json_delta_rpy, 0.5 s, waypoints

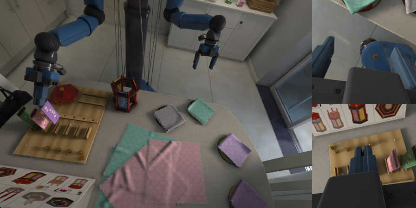R 576 -432 245, 72 -22 -66, -29 -96 0, 4. L 365 339 243, 26 0 -97, 0 -100 0, 94. Base. Camera 965 -120 768, -55 22 -81, 16 98 15

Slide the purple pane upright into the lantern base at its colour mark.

{"right": {"position": {"x": -48.4, "y": 165.3, "z": 70.3}, "rotation": {"roll": -0.1, "pitch": 0.0, "yaw": -13.2}, "grip": 0.00}, "left": {"position": {"x": 0.0, "y": 0.3, "z": -0.1}}, "base": {"forward": 0.1, "left": 0.0, "turn_left": 0.0}}
